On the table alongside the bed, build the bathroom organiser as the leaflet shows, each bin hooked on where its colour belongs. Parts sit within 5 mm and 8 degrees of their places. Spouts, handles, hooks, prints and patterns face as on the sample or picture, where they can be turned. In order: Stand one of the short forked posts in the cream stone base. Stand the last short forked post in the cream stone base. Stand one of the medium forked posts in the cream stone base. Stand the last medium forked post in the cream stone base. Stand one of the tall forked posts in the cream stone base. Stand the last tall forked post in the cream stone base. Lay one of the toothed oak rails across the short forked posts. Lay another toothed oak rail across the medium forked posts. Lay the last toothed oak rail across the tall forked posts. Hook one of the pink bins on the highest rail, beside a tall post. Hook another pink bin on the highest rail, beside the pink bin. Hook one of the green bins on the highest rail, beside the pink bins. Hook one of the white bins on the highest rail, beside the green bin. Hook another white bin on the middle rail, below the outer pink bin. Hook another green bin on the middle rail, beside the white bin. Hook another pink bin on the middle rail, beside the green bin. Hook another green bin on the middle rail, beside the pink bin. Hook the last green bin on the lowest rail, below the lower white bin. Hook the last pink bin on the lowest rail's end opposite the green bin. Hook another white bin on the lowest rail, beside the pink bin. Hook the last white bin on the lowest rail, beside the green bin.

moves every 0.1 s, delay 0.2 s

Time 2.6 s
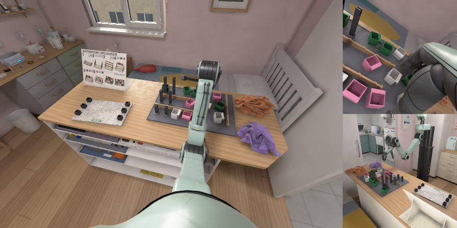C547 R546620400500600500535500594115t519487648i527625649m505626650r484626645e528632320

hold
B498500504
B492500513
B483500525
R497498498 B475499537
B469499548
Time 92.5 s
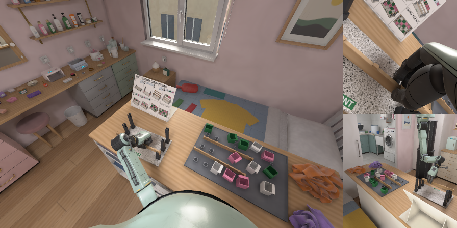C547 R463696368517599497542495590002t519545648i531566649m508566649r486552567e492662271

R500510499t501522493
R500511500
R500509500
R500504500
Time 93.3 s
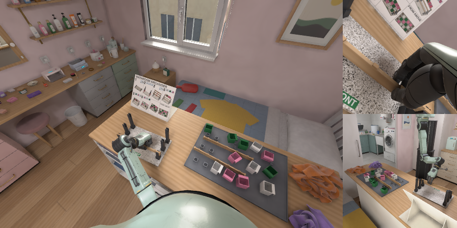C547 R463700368517599497543495590002t519545649i531566649m508566649r486552567e492662271

R500502500499500500500t501511496i499494498m499494497
Rt500499500i500499500m500499500
Ri500501500m500501500
hold
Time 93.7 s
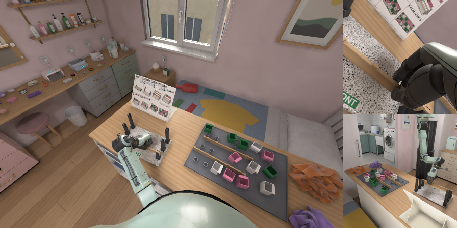C547 R463700368517599497543496590003t519544649i531566649m508566649r486552567e492662271

Rt500500499i500501500m500501500
Ri500501500m500501500
Rt500495500i500505500m500505500r500500501
Rt500494500i500507500m500507500r500498505
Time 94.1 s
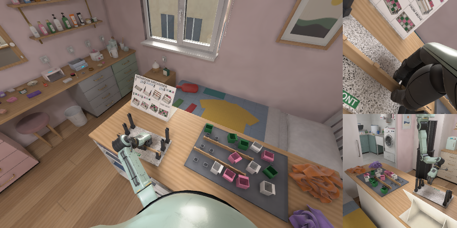C547 R463700368517599496543496590007t519542648i531568650m508568649r486552567e492662271

Rt500496500i500505500m500505500r501496508
Rr501497508
R500494500t500501500r500499506
R501485500r500500505
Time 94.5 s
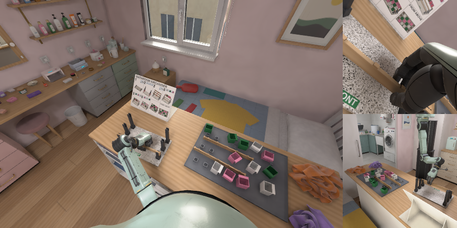C547 R463700368517599496543496590018t519537648i531574650m508574649r486549573e492662271

R501474500m500501500
R502463500t501505499i499498500m500499500r500500501
R510458499t501500500i499500500m500500501r500500501
R523461499500501501500t501503500i499499500m500499500
